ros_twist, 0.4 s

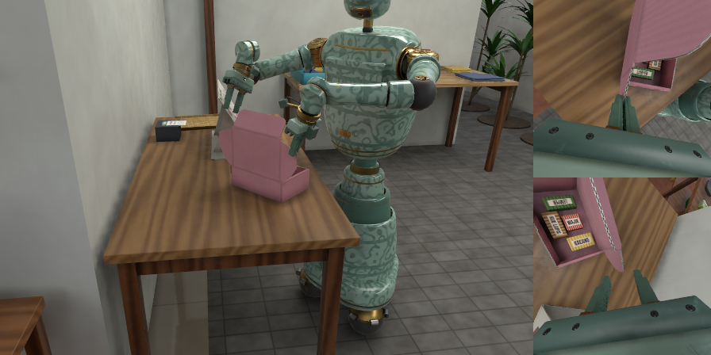R 578 -169 279, 46 14 -88, 87 13 47, 41. L 560 141 196, 5 -35 -93, -99 -16 1, 2. Base. Camera 1410 1051 641, -58 -71 -40, -78 63 1

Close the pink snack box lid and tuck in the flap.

right_twist: {linear: {x: 0.066, y: -0.033, z: -0.091}, angular: {x: 0.43, y: 1.03, z: 0.18}}
right_gripper: {position: 0.033}
left_twist: {linear: {x: 0.000, y: 0.000, z: 0.000}, angular: {x: 0.00, y: 0.00, z: 0.00}}
left_gripper: {position: 0.000}
cmd_vel: {linear: {x: 0.000, y: 0.000}, angular: {z: 0.000}}
